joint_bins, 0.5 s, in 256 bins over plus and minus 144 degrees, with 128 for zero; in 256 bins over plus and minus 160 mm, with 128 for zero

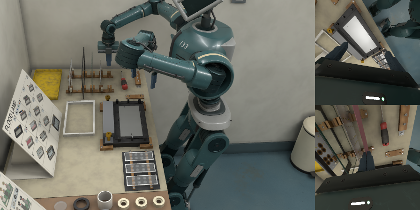R joints 82 75 -96 105 85 -77 120, 409 -392 153, 0 1 -100, -100 0 0, 0. L joints 108 2 -99 117 -78 75 -28, 261 -56 257, 1 0 -100, -65 76 -1, 110. Torso joints 450. Base. Camera 428 1299 1124, -14 -79 -59, -99 13 7

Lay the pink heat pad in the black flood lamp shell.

126 121 132 124 149 121 139 1 128 128 128 128 128 128 128 255 128 128 128 128
